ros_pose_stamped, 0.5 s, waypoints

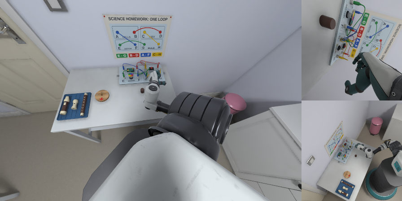R 284 -498 122, -22 -88 -41, 97 -25 1, 39, tips 15 9 115, 16 83 116, 6 43 75, -10 40 66, -21 39 60. Base. Head -52 57. Camera 75 -60 639, 26 -43 -87, -78 -62 7
pose: {position: {x: 0.2844, y: -0.4976, z: 0.1222}, orientation: {x: 0.665, y: 0.513, z: -0.426, w: 0.337}}
gripper: {position: 0.0390}
thumb: {thumb_x: 0.0152, thumb_y: 0.0094, thumb_z: 0.1153}
index: {index_x: 0.0155, index_y: 0.0834, index_z: 0.1157}
middle: {middle_x: 0.0060, middle_y: 0.0435, middle_z: 0.0745}
ring: {ring_x: -0.0098, ring_y: 0.0399, ring_z: 0.0661}
little: {little_x: -0.0213, little_y: 0.0392, little_z: 0.0596}
base: {forward: 0.0000, left: 0.0000, turn_left: 0.000}
head: {pan: -0.906, tilt: 0.991}

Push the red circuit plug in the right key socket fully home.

pose: {position: {x: 0.2485, y: -0.4571, z: 0.1214}, orientation: {x: 0.682, y: 0.492, z: -0.435, w: 0.322}}
thumb: {thumb_x: 0.0152, thumb_y: 0.0093, thumb_z: 0.1152}
index: {index_x: 0.0155, index_y: 0.0835, index_z: 0.1158}
middle: {middle_x: 0.0060, middle_y: 0.0435, middle_z: 0.0746}
ring: {ring_x: -0.0098, ring_y: 0.0398, ring_z: 0.0661}
little: {little_x: -0.0209, little_y: 0.0394, little_z: 0.0588}
base: {forward: 0.0000, left: 0.0002, turn_left: 0.000}
head: {pan: -0.903, tilt: 0.991}
